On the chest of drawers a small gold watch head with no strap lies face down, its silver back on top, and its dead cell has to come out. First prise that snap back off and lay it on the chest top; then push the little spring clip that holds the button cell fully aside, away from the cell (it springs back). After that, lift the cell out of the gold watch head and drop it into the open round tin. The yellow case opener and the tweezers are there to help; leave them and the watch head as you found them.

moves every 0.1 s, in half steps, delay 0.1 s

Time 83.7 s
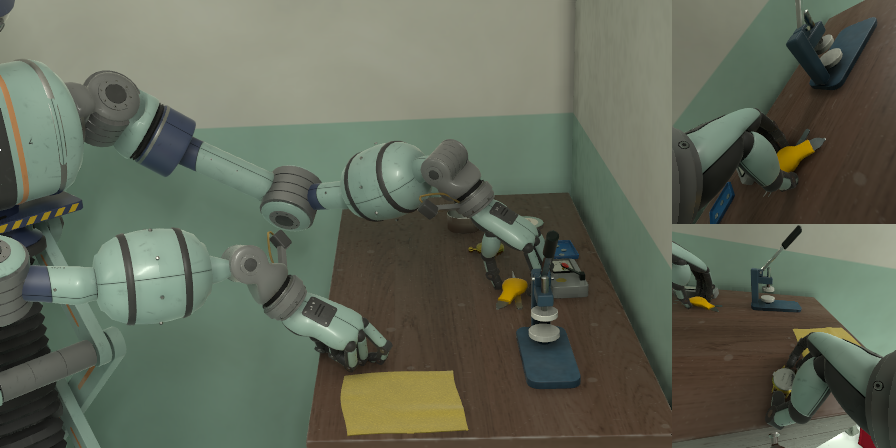C522 R499676566520591536589499454027t520519606i518576606m506545564r490544556e387626538 L562670612509599514412502547040t515480625i521426625m504426626r488426622e472648664

hold
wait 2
L502506501t500496500i500502501m500504500r500503500
Lt500494500i500504501m500506500r500505500
L500506500i500505500m500506500r500505500
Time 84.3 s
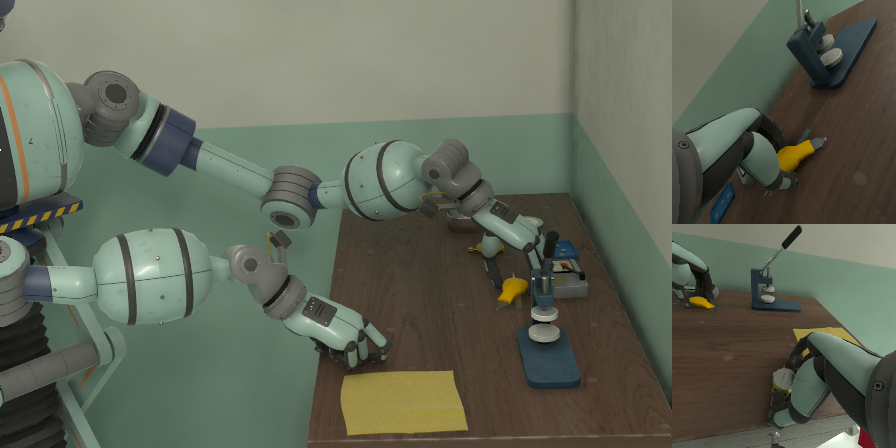C522 R499676566520591537589499454027t520519606i518576606m506545564r490544556e387626538 L562670612509599514412502547035t515478625i521427626m504429626r488429622e472648664

Lt500499499i500503499m500501499r500505500
Lt500492498i500505499m500502499r500505500
L501506502t501485496i500508498m500503498
Lt502481496i500510498m501505499
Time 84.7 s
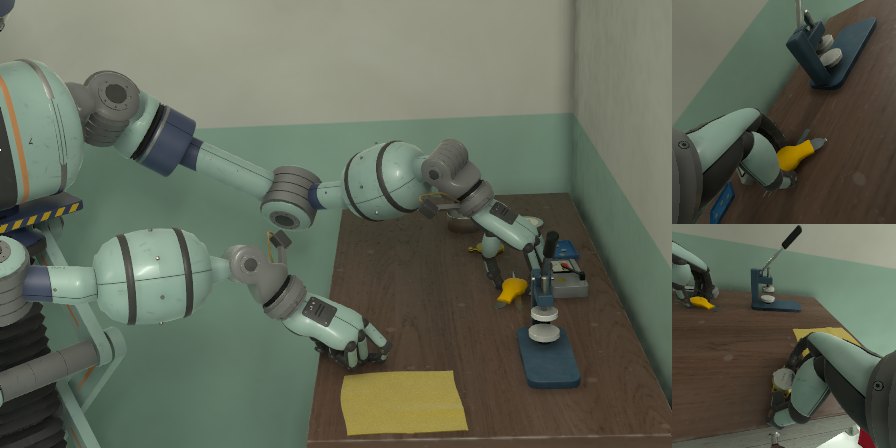C522 R499676566520591537589499454027t520519606i518576606m506545564r490544556e387626538 L562670612509599514412502547033t515477624i521428626m504430625r488435622e472648664

hold
Lt501484496i499511497
Lm500506498
hold
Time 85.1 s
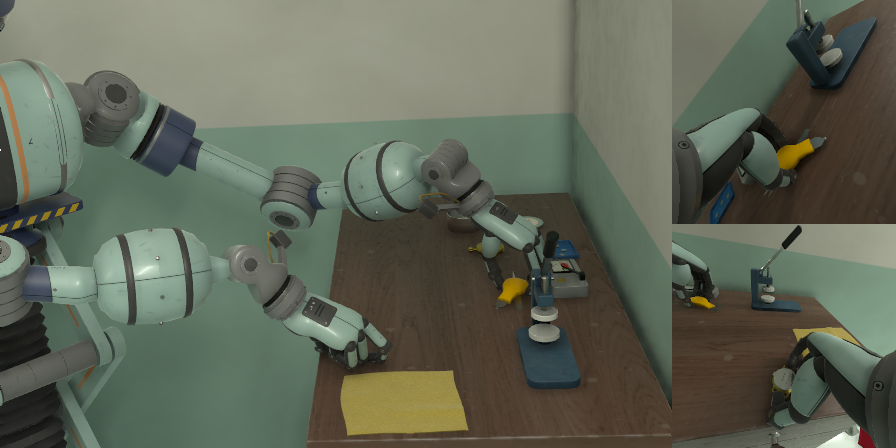C522 R499676566520591537589499454027t520519606i518576606m506545564r490544556e387626538 L562670612509599514412502547032t515475624i521428625m504430626r488435622e472648664

hold
L502498501
L502488501
L502478501
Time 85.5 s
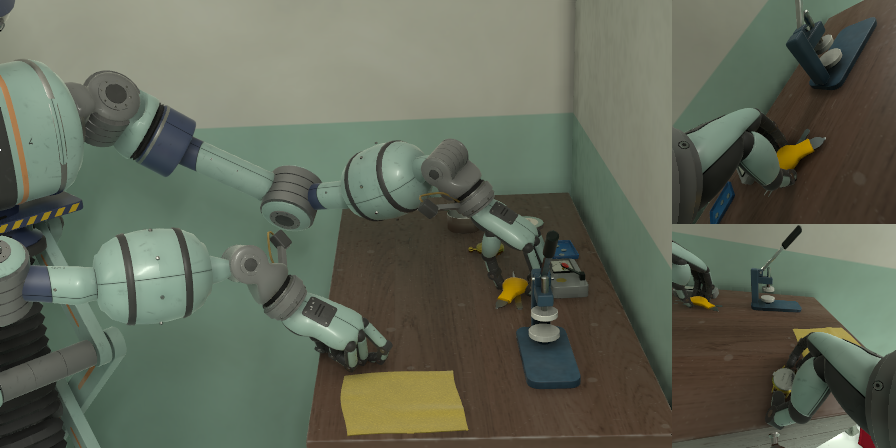C522 R499676566520591537589499454027t520519606i518576606m506545564r490544556e387626538 L562670612509599514412501547032t515476624i521428625m504430625r488435622e472648664

L501476502
L501486502
hold
hold
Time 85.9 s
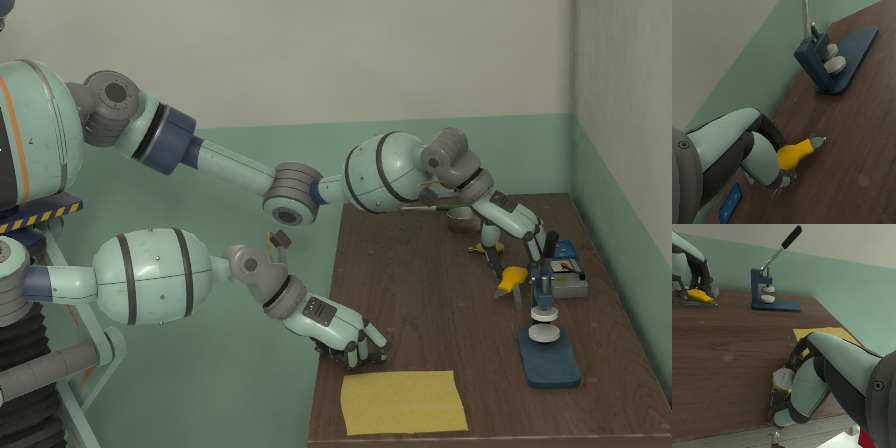C522 R499676566520591536589499454027t520519606i518576606m506545564r490544556e387626538 L562666612509599514412501547032t515476624i521428625m504430625r488435622e473646664

hold
L484488488
L466476474500502500500
L454478460502514501500
L452490453502526501500
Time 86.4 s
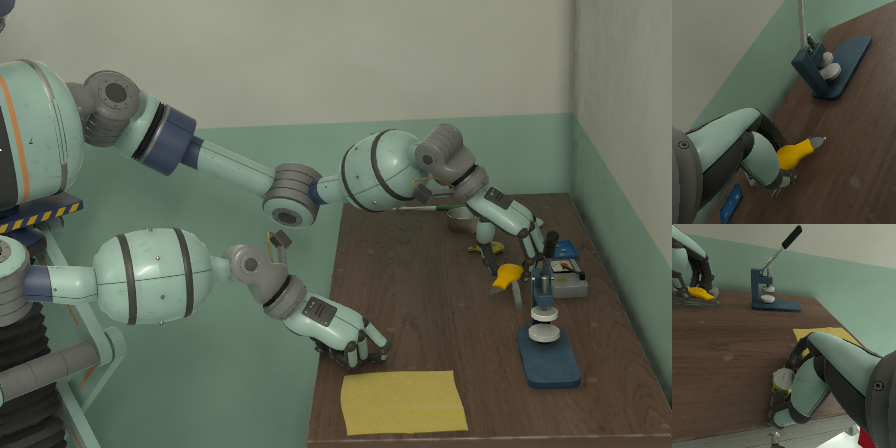C522 R499676566520591536589499454027t520519606i518576606m506545564r490544556e386626538 L559663610509599514412502547032t515476624i521428625m504430625r488435622e473647663

L456500452503534503500
L461506454503536503500
L464506456503538503500
L462506456502538501500
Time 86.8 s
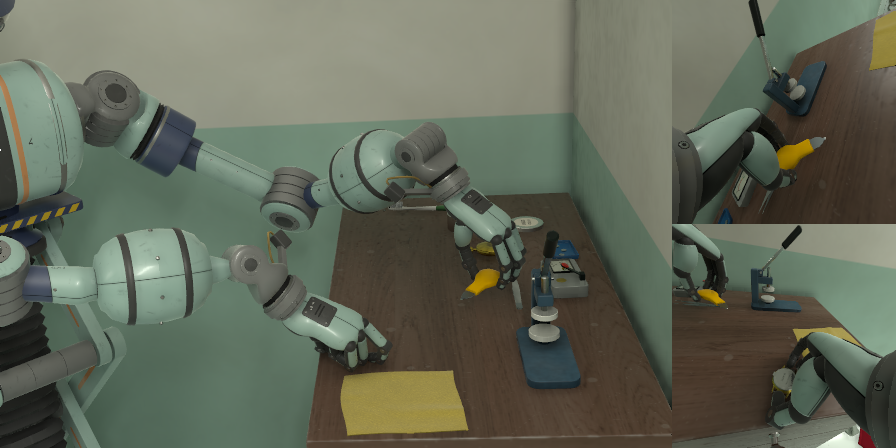C522 R499676566520591537589499454027t520519606i518576606m506545564r490544556e387626538 L549661600511598514424499565032t515476624i521428625m504430625r488435622e472648662

L464506458502538501500
L464506456501538504500
L464506456501538504500
L462508456503538503500
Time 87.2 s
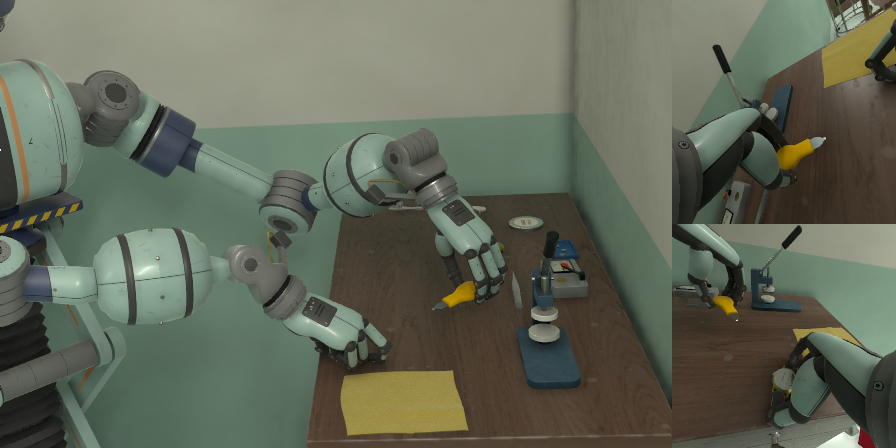C522 R499676566520591536589499454027t520519606i518576606m506545564r490544556e387626538 L541662591514598513445497583032t515476624i521428625m504430625r488435622e472648661

L464508458503538503500
L464506458503538503500
L467506459502534501500
L467506461502532501500
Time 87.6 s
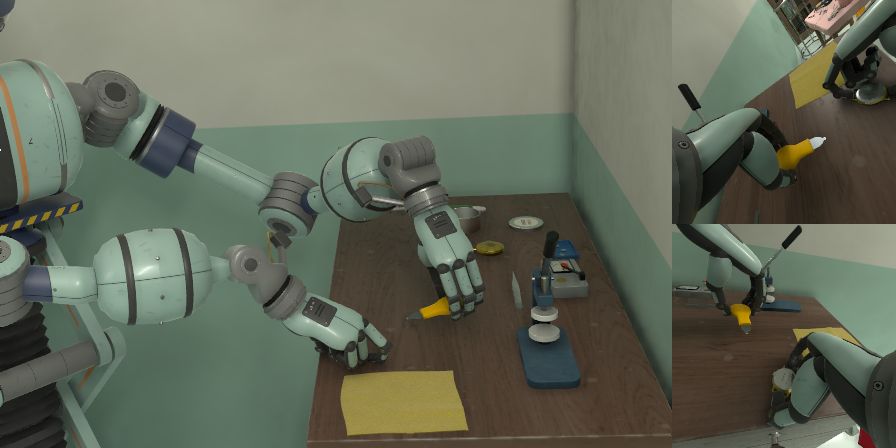C522 R499676566520591537589499454027t520519606i518576606m506545564r490544556e387626538 L532663580517598511473494596032t515476624i521428625m504430625r488435622e472648656

L470506466501530504500
L473508470501526504500
L472514472501518502500
L468520473500510500500
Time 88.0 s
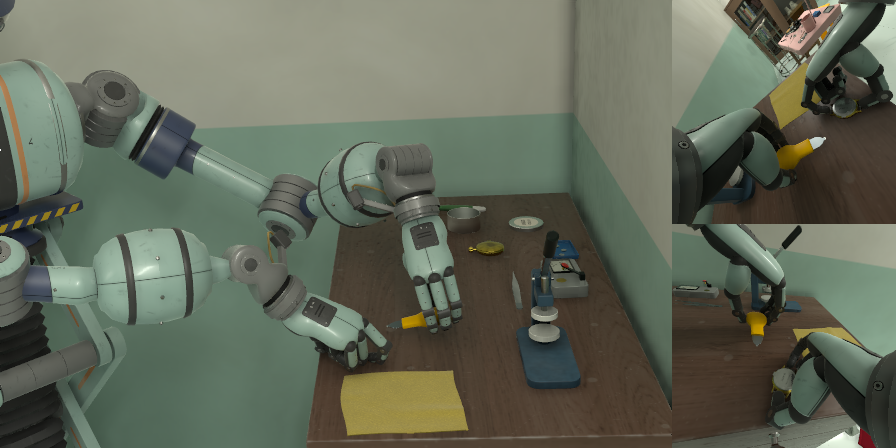C522 R499676566520591537589499454027t520519606i518576606m506545564r490544556e387626538 L527664574517598509491493599032t515476624i521428625m504430625r488435622e472648652

L472522480
L480518487
L490512494501500502500
hold
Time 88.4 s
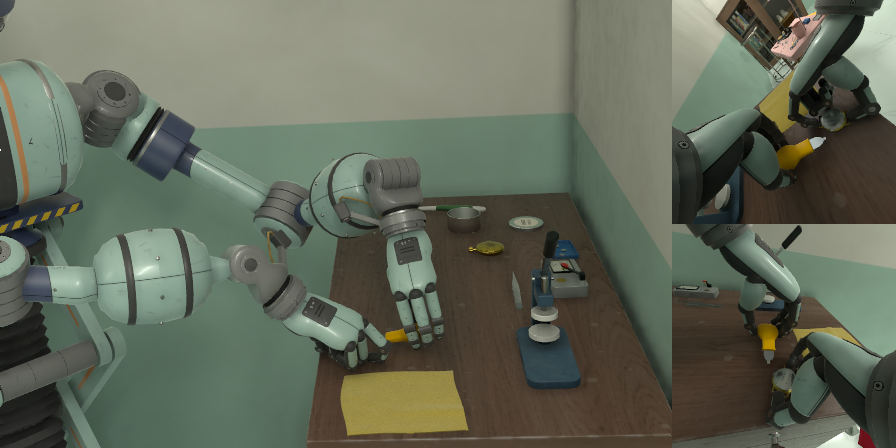C522 R499676566520591536589499454027t520519606i518576606m506545564r490544556e387626538 L521668569518598508496493600032t515476624i521428625m504430625r488435622e470651651

hold
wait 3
L502500501
hold
hold
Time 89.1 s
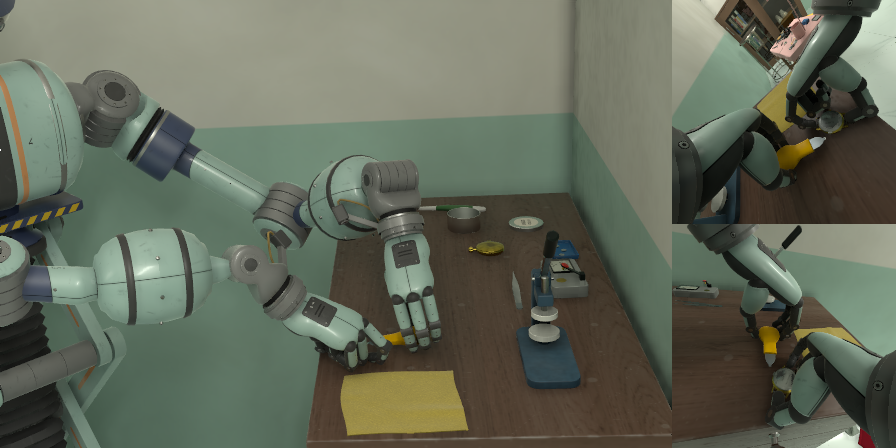C522 R499676566520591537589499454027t520519606i518576606m506545564r490544556e387626538 L520668569517598508496492600032t515476624i521428625m504430625r488435622e470651651

hold
L499504498499500498500
L497506495
L496506493499500498500
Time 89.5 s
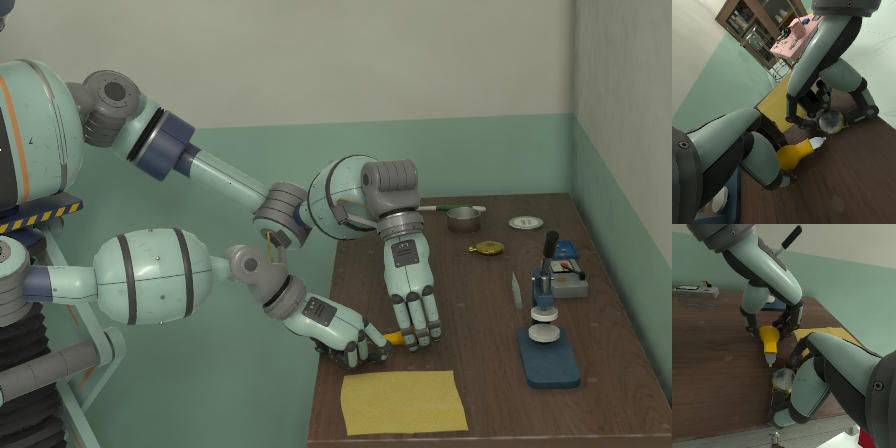C522 R499676566520591537589499454027t520519606i518576606m506545564r490544556e387626538 L520668568518598508496493600032t515476624i521428625m504430625r488435622e470651651

L497504495
hold
hold
hold
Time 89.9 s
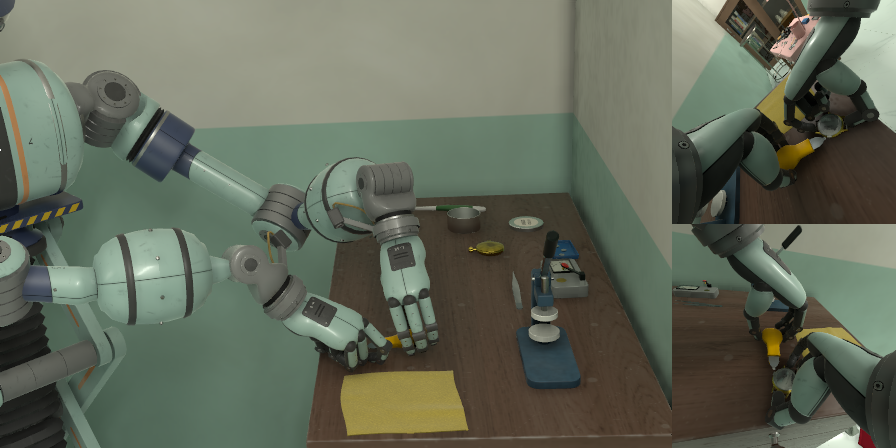C522 R499676566520591537589499454027t520519606i518576606m506545564r490544556e387626538 L519668567519598508496493600032t515476624i521428625m504430625r488435622e470651650

L499506498
L499508496
L498508494
L499508496
Li500510498
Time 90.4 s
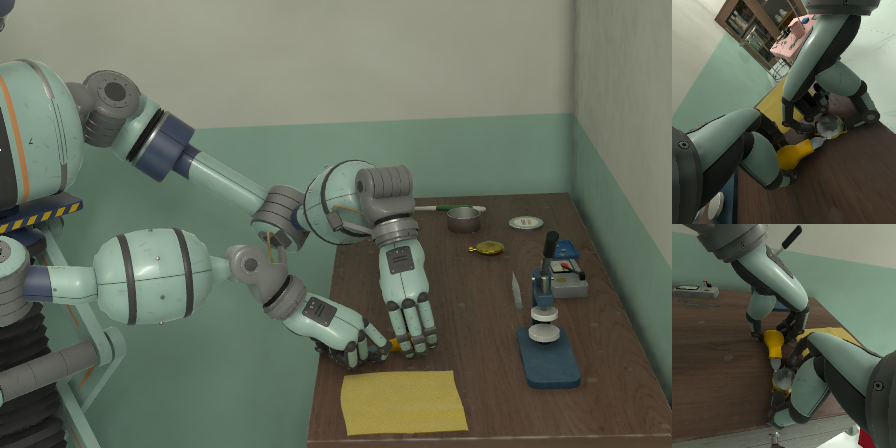C522 R499676566520591537589499454027t520519606i518576606m506545564r490544556e387626538 L519669566519598508496493600032t514476624i521429625m504430625r488435622e469652650

hold
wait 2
L502504501
L501506504
L499504504
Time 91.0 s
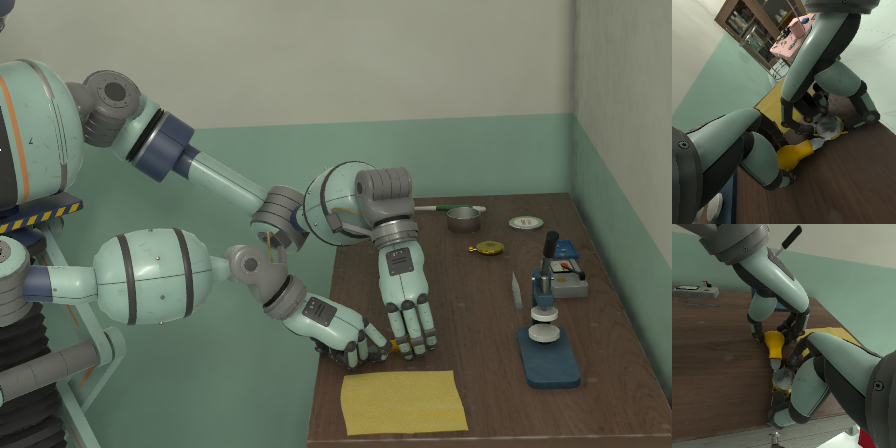C522 R499676566520591537589499454027t520519606i518576606m506545564r490544556e387626538 L519669566519598508496493600032t514476624i521429625m504430625r488435622e469652650

L497502505
L495502505
L497504505
Lt503484496m500506498
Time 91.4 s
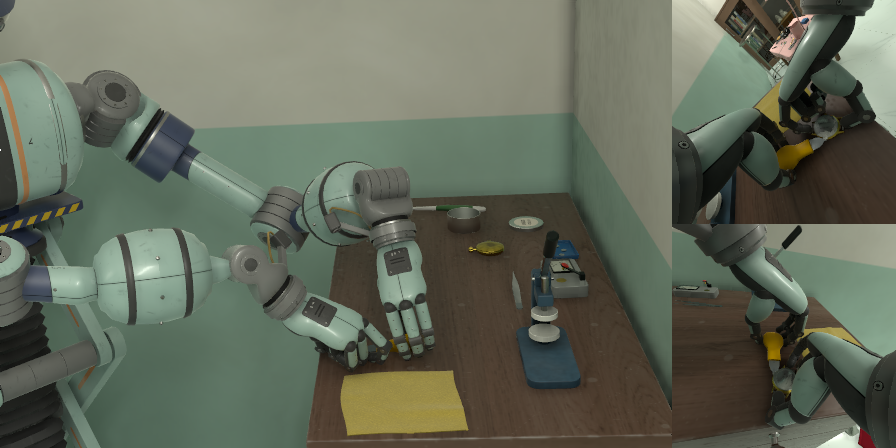C522 R499676566520591537589499454027t520519606i518576606m506545564r490544556e387626538 L518670567519598508496493600032t514476624i521429625m504430625r488435622e469652651

hold
hold
L501500502501500496500
L498496501499500490500
L496494501498498486500
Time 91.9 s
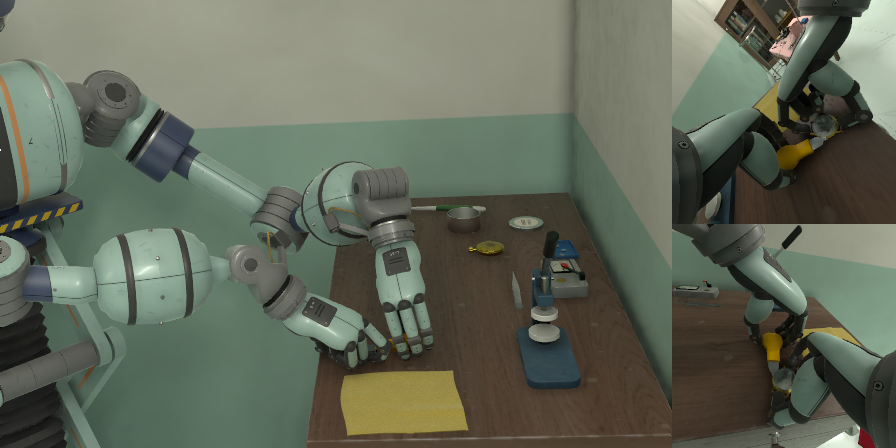C522 R499676566520591537589499454027t520519606i518576606m506545564r490544556e387626538 L518669568521597508496492600032t515476624i521429625m504430625r488435622e469653652

L496496501499498488500
L498500501500500494500
hold
L502502499500500500500
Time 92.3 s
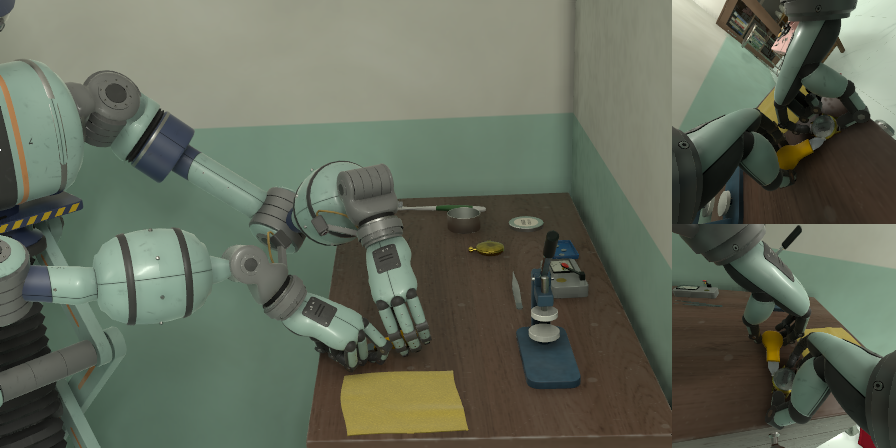C522 R499676566520591536589499454027t520519606i518576606m506545564r490544556e387626538 L517668568528596508495493600032t514476624i521429625m504430625r488435622e468654653

hold
hold
L500500500498500494500
L498496501499500490500
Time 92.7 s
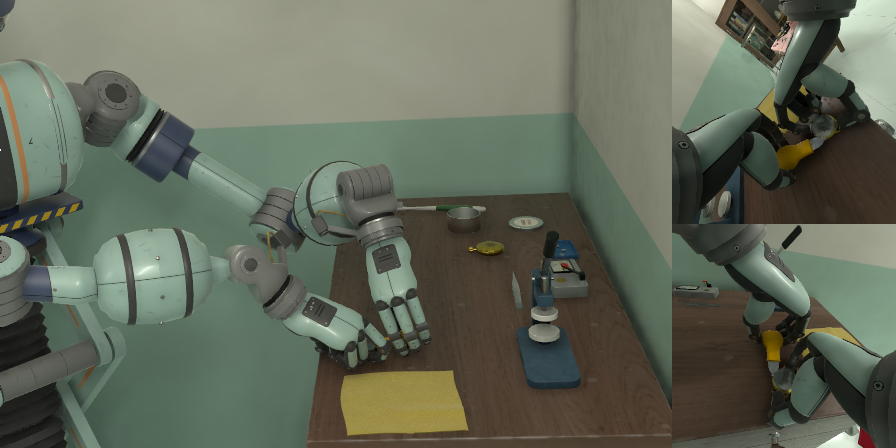C522 R499676566520591536589499454027t520519606i518576606m506545564r490544556e387626538 L517668567529595508495493600032t514476624i521429625m504430625r488435622e468654653

L498496501500500492500
hold
hold
L498498501498500494500t504482495i500511498m500507497
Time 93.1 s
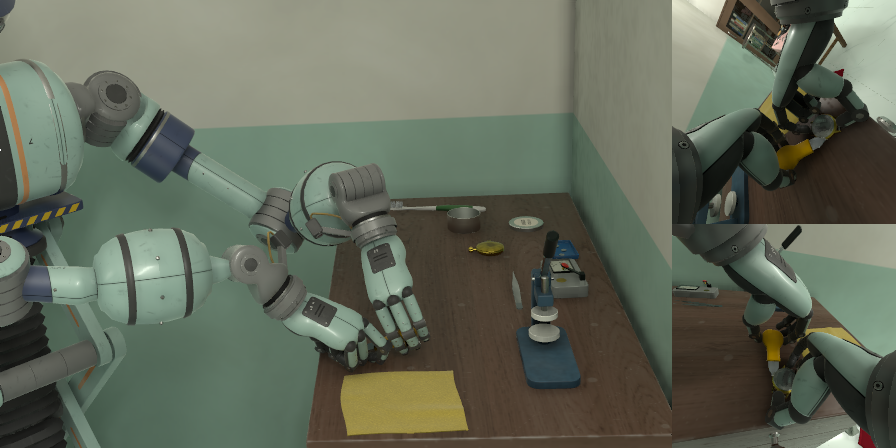C522 R499676566520591536589499454027t520519606i518576606m506545564r490544556e386626538 L517668567533594508494494600032t514476624i521429625m503430625r488435622e468654654

L494496502499500490500t504480495i500512498
L496498501500500492500
Lt505480495
Li499512497
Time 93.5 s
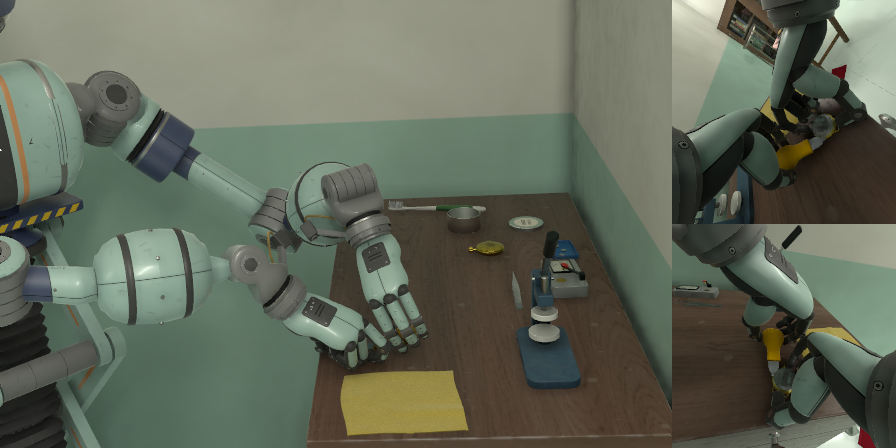C522 R499676566520591536589499454027t520519606i518576606m506545564r490544556e386626538 L517667567538592507494494600031t514475624i522429626m503430625r488435622e468655656

L498500501
hold
L496498501498500494500
L494496500499500490500
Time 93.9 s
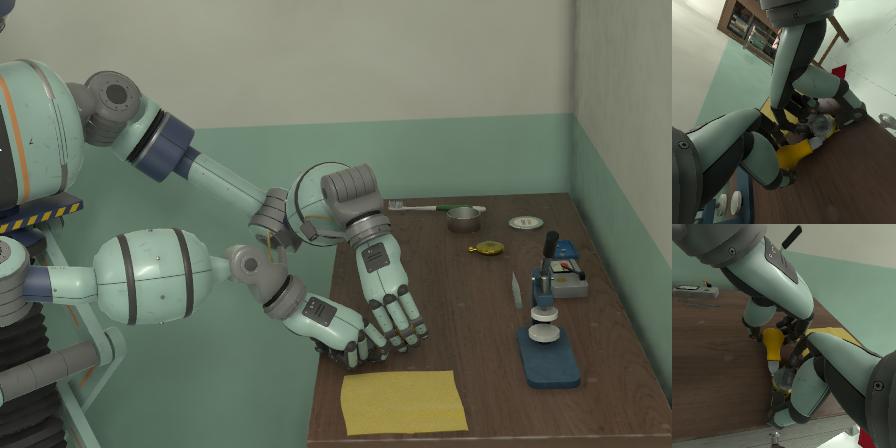C522 R499676566520591537589499454027t520519606i518576606m506545564r490544556e386626538 L517667568540592507494495600031t514475624i521429625m503430625r488435622e467655656

L494496500
hold
L496500499498500501500
hold
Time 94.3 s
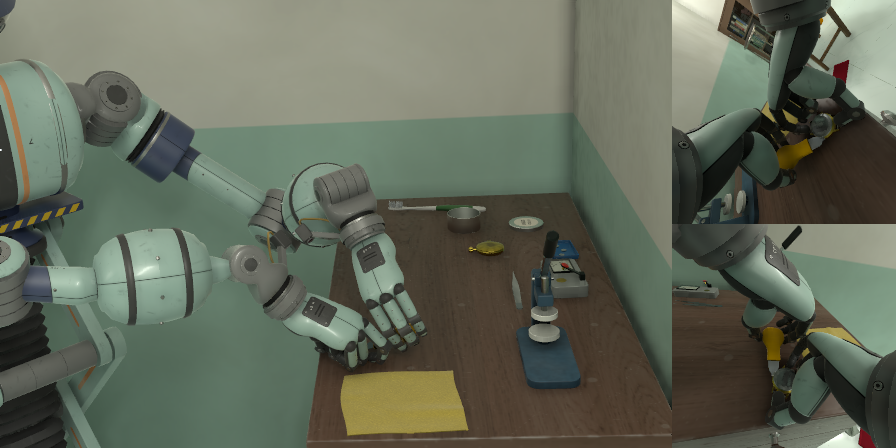C522 R499676566520591537589499454027t520519606i518576606m506545564r490544556e386626538 L516666568543590507494495600031t514475624i521429625m503430625r488435622e467655657

hold
L494496500498500494500
L492494500499500490500
L494496500500500492500
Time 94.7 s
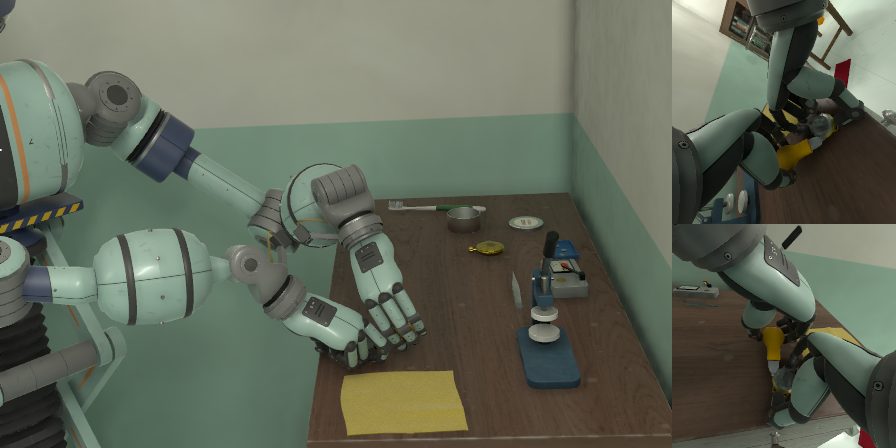C522 R499676566520591537589499454027t520519606i518576605m506545564r490544556e386626538 L516666568545589507494496600031t514475624i521429625m503430625r488435622e467656657

hold
L496498499
hold
Lt506477493i499514496m501509497
L494496500499500496500t506475492i499515496
L492494500498500492500
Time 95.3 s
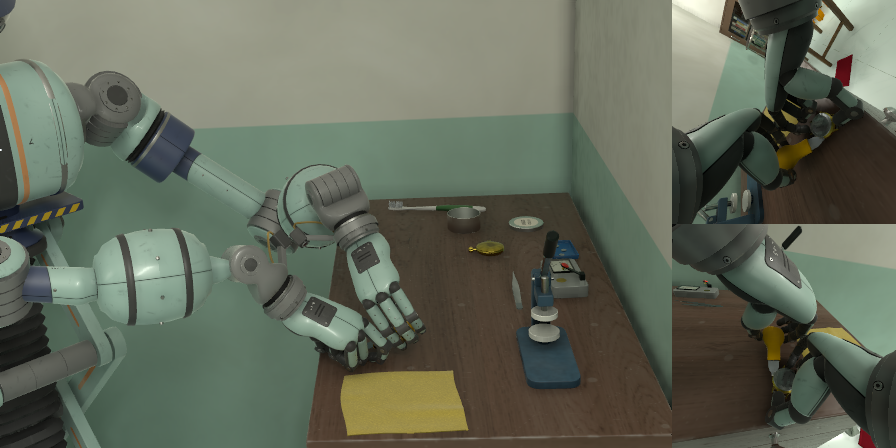C522 R499676566520591536589499454027t520519607i518576605m506545564r490544556e386626538 L516666568548588507494495600031t514475624i521429625m503430625r488435622e467656658

L492496500498500494500m501510497
hold
Lt499489496i500508498m501505500r500503500
L504504501500500500500t498494499i500506499m500503501r500504500
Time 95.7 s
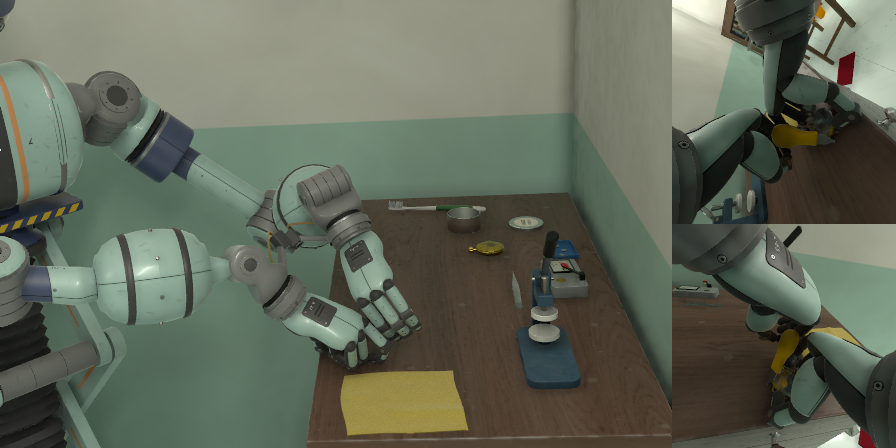C522 R499676566520591536589499454027t520519606i518576606m506545564r490544556e387626538 L515664568551586506493496600000t519453618i521442622m504439622r488435622e466656659

Lt496516507i500494503m500496503r500502500
L502502501t497513507i500497503m500499503r500504500
Lt498507505i500499502m500502502r500505500
Lt500497501i500504500r500505500
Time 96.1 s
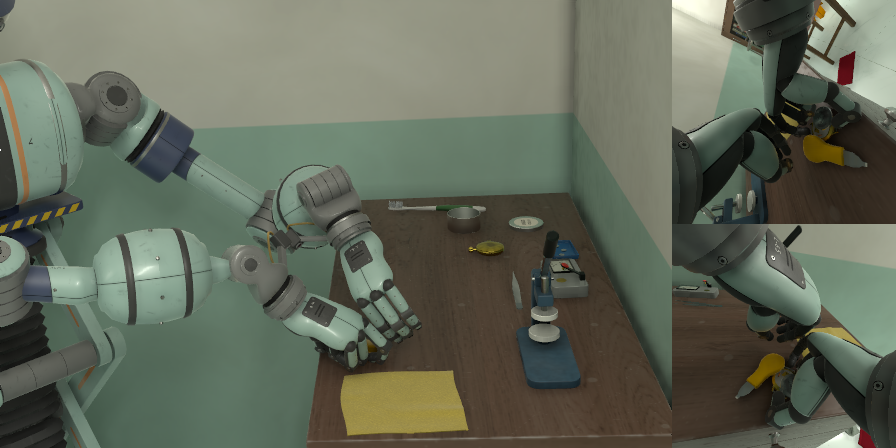C522 R499676566520591537589499454027t520519606i518576606m506545564r490544556e386626538 L515665567551586506493496600010t515463623i521439625m504438625r488439622e466656659

Lt500494500i500506500m500506500r500505500
Lt500494500i500505500m500506500r500505500
L512500505500500506500i500505500m500506500r500505500
L524496512500500515500t500497499i500504500m500501499
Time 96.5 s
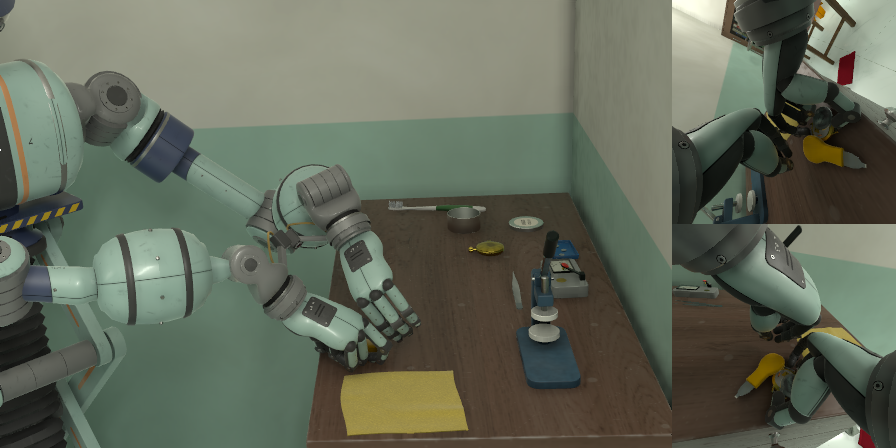C522 R499676566520591537589499454027t520519606i518576606m506545564r490544556e387626538 L515665568551586506493496600000t515459625i521444626m504445626r488446622e466656659

L525494516497502521500t501487495i500508497m500504498
L516494514493506527500t502477490i499513494m500506497
L507494513489506530500t502480492i499511495
L507492511488506532500t502490496i499506497m500502499
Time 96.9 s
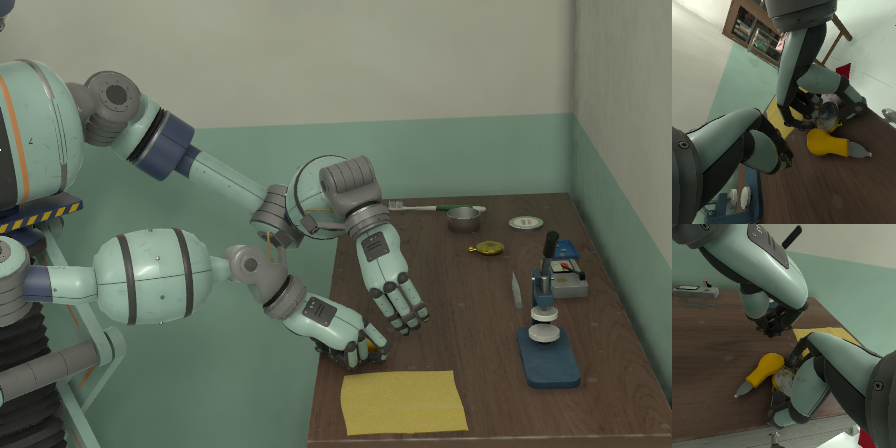C522 R499676566520591537589499454027t520519606i518576606m506545564r490544556e387626538 L518664570540592504496498600000t514455624i521447625m504449625r488449622e468654659

L504492509486508533500t501500499i500502499m501500500
L504494509486508533500
L504494509486508533500i500502500
L504494509487506530500
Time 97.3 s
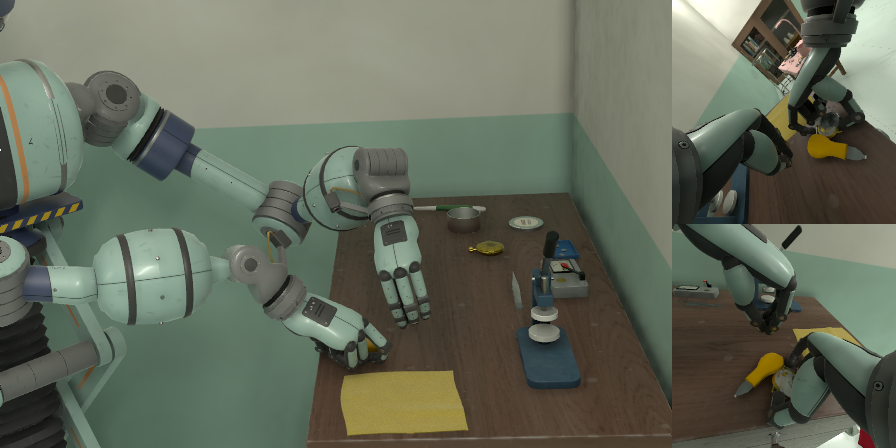C522 R499676566520591537589499454027t520519606i518576606m506545564r490544556e387626538 L518662571518598493501507600000t515456623i521446625m504449625r488449622e469652659

L504496509489506528500
L504498509492506523500i500502499
L503498505492504519500
L503500505494502516500i500502499
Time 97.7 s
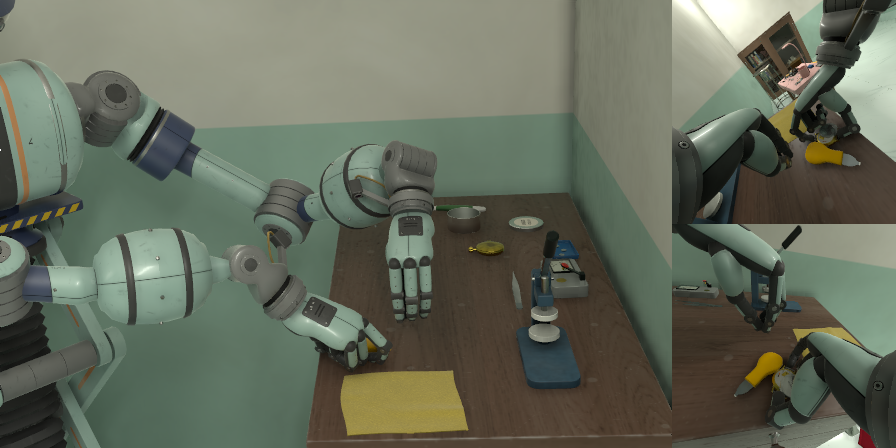C522 R499676566520591536589499454027t520519606i518576606m506545564r490544556e387626538 L517660573498599484504516599000t515456623i521446626m504449625r488449622e470651657

L503502503496502509500
hold
hold
R497512503501500502500t499522493i502479493m500501499
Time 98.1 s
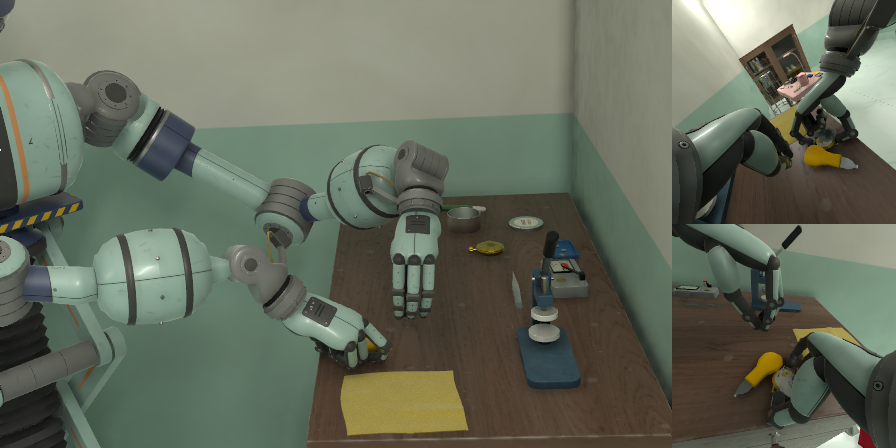C522 R499676566520591537589499454027t520519606i518576606m506545564r490544556e386626538 L517660573491598481504519598000t515456623i521446625m504449625r488449622e470651656

R495520503499500502500t499510498i500490498m500500499
R495518503t500500499i500499500m500499500
R492514502t500499500i501500500m500499501
R493506504i500501501
